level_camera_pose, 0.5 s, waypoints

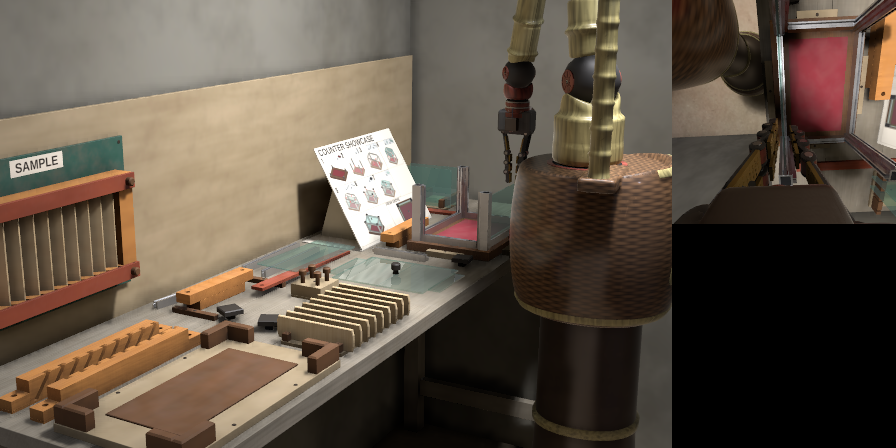R 479 521 2560, 0 100 1, -86 -1 51, 18. Base. Camera 1556, 0 25 97, 100 1 0
R620630890500600501414499551018 B500500500

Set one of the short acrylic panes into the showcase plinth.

R612622904500600501426499567018
